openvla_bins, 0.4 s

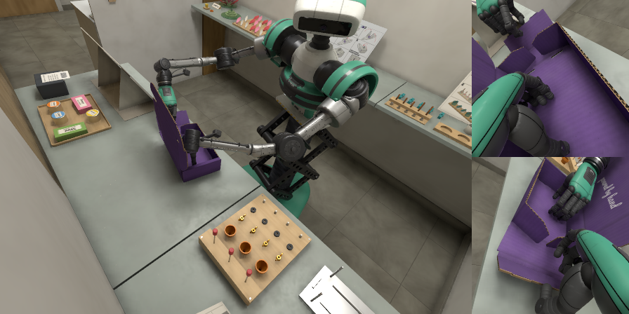R -288 -182 1095, -10 73 67, 33 66 -67, 28, tips 16 18 106, 16 79 107, 6 43 74, -10 40 66, -22 39 59. L -190 -1 985, -4 65 76, 49 67 -55, 67, tips 14 -1 124, 21 -84 125, 4 -81 123, -13 -88 122, -27 -88 110. Base. Camera 1574, 11 -68 -73

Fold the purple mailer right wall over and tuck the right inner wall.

135 128 113 95 134 116 79 128 126 129 128 128 128 128 128 128 128 128 128 128 128 128 128 128 127 128 128 128 173 128 128 128 128 128 128 128 128 128 128 128 128 128 128 128 128 128 128
